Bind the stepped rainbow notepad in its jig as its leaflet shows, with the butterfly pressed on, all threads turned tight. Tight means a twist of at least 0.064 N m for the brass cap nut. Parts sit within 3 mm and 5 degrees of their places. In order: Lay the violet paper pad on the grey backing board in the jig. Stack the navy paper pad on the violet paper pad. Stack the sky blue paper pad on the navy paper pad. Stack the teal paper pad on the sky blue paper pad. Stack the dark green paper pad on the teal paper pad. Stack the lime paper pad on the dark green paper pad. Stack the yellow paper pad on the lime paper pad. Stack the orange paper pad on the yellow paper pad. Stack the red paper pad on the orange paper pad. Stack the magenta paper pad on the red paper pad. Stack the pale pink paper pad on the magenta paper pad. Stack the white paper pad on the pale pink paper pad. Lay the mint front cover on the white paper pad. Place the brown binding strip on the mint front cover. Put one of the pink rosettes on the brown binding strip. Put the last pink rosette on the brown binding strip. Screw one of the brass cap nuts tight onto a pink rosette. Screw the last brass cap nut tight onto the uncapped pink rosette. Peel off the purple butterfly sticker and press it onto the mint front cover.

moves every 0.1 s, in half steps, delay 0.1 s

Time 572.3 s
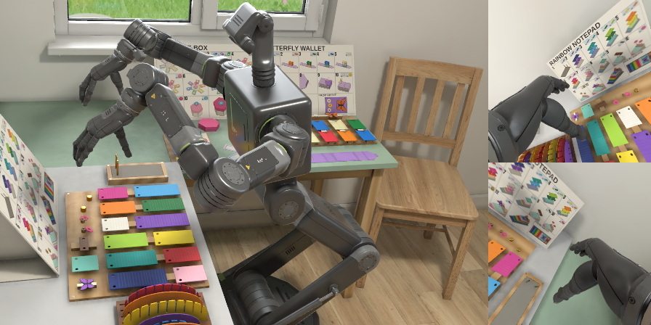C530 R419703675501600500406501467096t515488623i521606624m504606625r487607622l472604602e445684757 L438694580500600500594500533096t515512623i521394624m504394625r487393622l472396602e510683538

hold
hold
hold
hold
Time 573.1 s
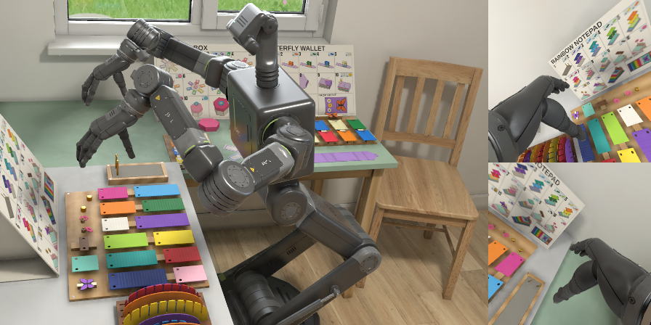C530 R420703675501600500406501467096t515488623i521606624m504606625r487607622l472604602e445684757 L438694579500600500594500533096t515512623i521394624m504394625r487393622l472396602e510683538

hold
Lr500503501
Li501500500m501500500r500525500l501510505
Li502500500m502500500r501555484l504540505
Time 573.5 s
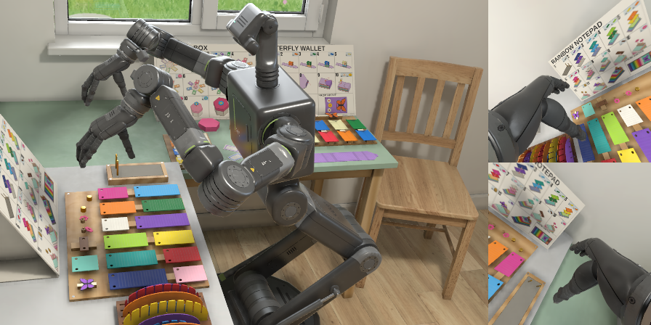C530 R420703675501600500406501467096t515488623i521606624m504606625r487607622l472604602e445684756 L438694579500600500594500533096t515512623i522395624m504394625r487409623l472401605e510683538

Lr502559458l507562484
Li502500500r502539446l506553457
Ll503525456
Ll500503472
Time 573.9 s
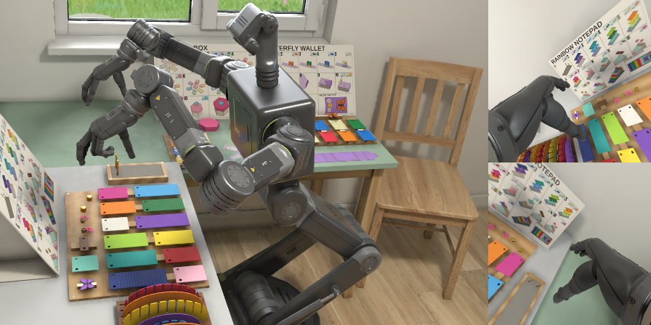C530 R420703675501600500406501467096t515488623i521606624m504606625r487607622l472604602e445684756 L438694579500600500594500533096t515512623i524395624m506394625r490460570l479462570e510683538

Ll500500493
L504500501500502500500t500497501i500506501m500503500r500500499l501499496
R504498508 L506506506500508500500t500491501i500512501m500509500
R503498516 L511514512500514500500t500489501i500514501m500512500
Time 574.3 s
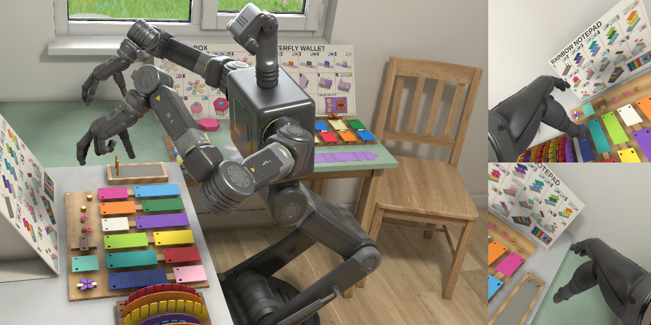C530 R420703676501600500406501467096t515488623i521606624m504606625r487607622l472604602e446684757 L439696580500600500595500530090t515506624i524404626m506400625r490460566l479461560e511683537

R503498527 L519524519500524500500t500488500i500512500m500512500l500500499
R505498535 L524534523500532500500t500489500i500504500m500512500
R505498546 L527538526502536501500t500495500i500504500m500505500
R505498553 L526540530502538501500t500495500i500503500m500505500
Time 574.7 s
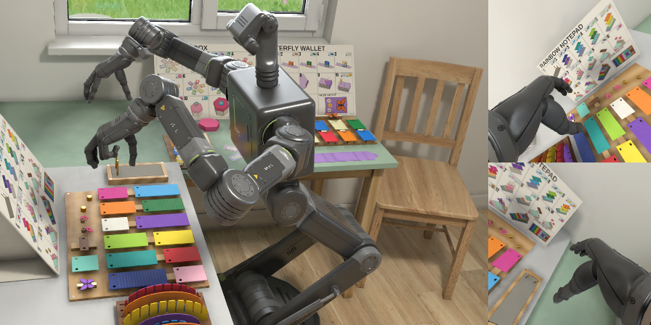C530 R420703684501600500406500467096t515488623i521606624m504606625r487607622l472604602e450685763 L443703585500600500600500507068t515495624i524412626m506412625r490460566l478461560e515689535

R505498559 L526540530500540500500t500493500m500501500r500500499
R504498561 L526542528499540502500t500482499i499507500m500507499r500500497l501500498
R504498561 L526542528502538501500t500496500i500502500m500503500r500500499l501500500
R504498561 L528542529502538501500t500504500i500499500m501500500r500500501
